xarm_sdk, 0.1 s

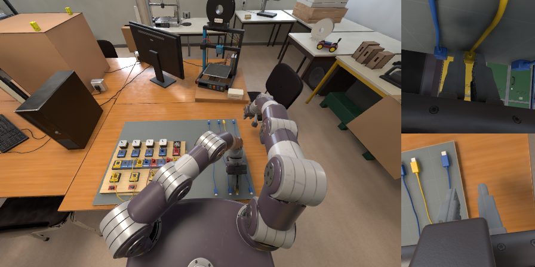R 627 -315 148, 45 0 -90, -1 -100 0, 27. L 241 -195 32, -77 -1 -64, 0 -100 1, 14. Base. Camera 18 -5 767, 62 -2 -79, -3 -100 0
right.set_servo_cartesian([627.1, -315.3, 148.0, 180.0, -26.5, -0.4])
right.set_gripper_position(240)
left.set_servo_cartesian([240.9, -195.5, 31.7, 178.9, 50.0, -0.9])
left.set_gripper_position(123)
base.move(0.0, 0.0, 0.0)

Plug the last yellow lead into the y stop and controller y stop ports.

right.set_servo_cartesian([627.0, -315.2, 148.0, 180.0, -26.5, -0.4])
left.set_servo_cartesian([243.7, -195.4, 37.4, 177.8, 49.3, -1.8])
left.set_gripper_position(0)
